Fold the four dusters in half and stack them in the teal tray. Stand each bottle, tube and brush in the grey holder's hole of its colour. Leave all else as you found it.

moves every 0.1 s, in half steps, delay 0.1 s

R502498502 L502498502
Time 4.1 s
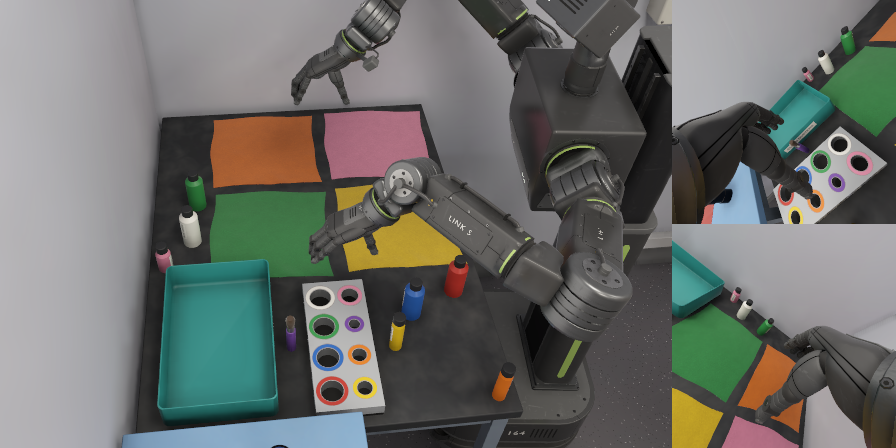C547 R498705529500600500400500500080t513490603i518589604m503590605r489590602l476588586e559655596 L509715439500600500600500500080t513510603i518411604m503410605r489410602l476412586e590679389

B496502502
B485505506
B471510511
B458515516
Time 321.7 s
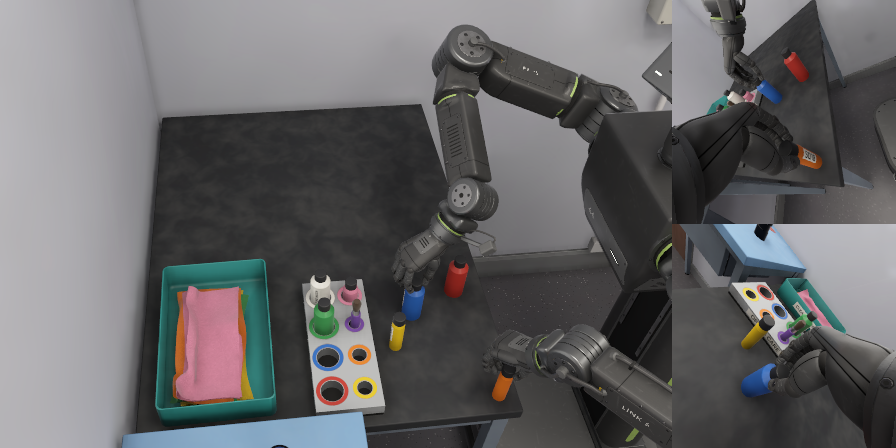C547 R544748447500600500409500459018t513522605i518553606m503553606r489552602l477552592e565677528 L581750403500600500561500421018t512479605i518448605m503448606r489450602l477444592e647699333

Rt501519494i500490497m500496498 Li499508497m500505498
Rm500495498 Li500511497m500507498r500501500l500502500
Ri499489497m500494498 Lt501490497i500509497m501506498
Ri499488496
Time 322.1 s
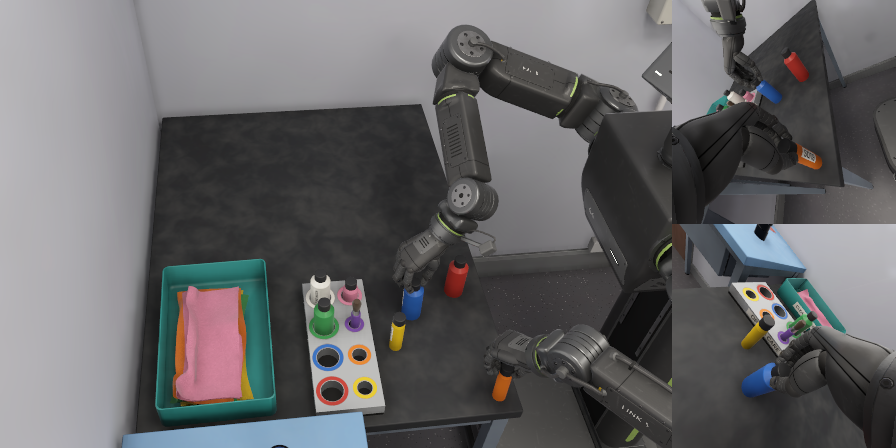C547 R544748447500600500409500459015t512526605i518553606m503554605r489547602l477549592e565677528 L581750403500600500561500421015t513474604i518446605m503446605r489452602l477450592e647699333

Li499508498
Rt503518494 Lt501488497i499507498m500505498
hold
Rt503519494m501494498
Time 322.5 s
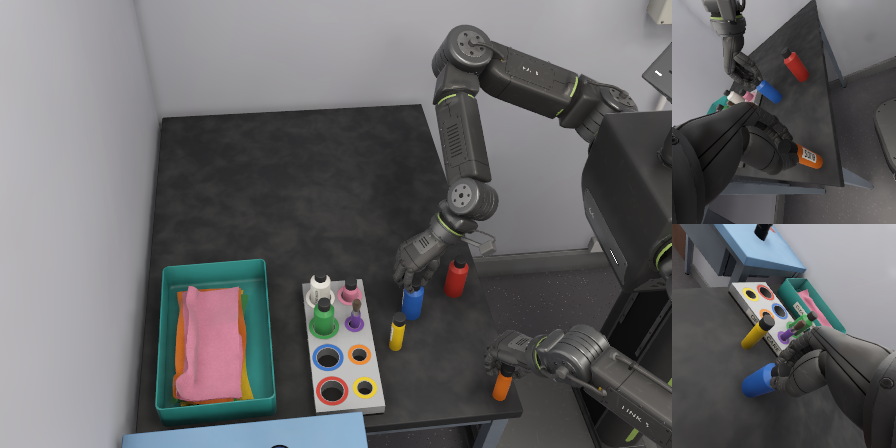C547 R544748447500600500409500459015t512525605i518553606m503554605r489547602l477549592e565677528 L581750403500600500561500421016t513476604i518447605m504447605r489453602l477451592e647699333

hold
hold
hold
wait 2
L502496502
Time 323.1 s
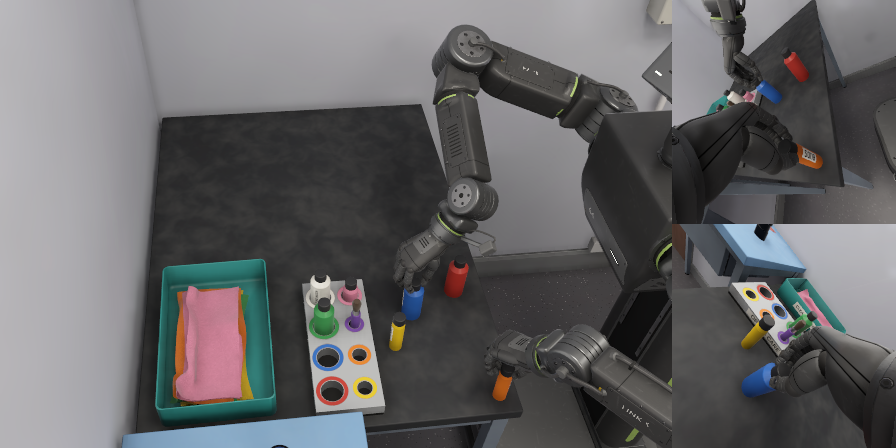C547 R544748447500600500409500459015t513525605i518553606m504554606r489547602l477549592e565677528 L581750403500600500561500421016t513475604i518447605m503447605r489453602l477451592e647699333

L502492502
L502484502
L500478502
L500470502
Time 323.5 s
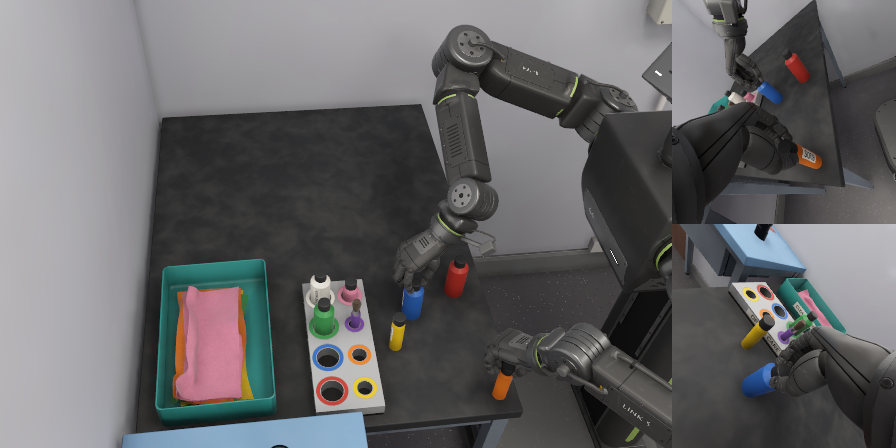C547 R544748447500600500409500459015t513525605i518553606m504554606r489547602l477549592e565677528 L581748403500600500561500421016t513475604i518447605m503447605r489453602l477451592e648699333

L498466502498498500500
L492464504500496500500
L482464503500492500500
L462462504500486500500
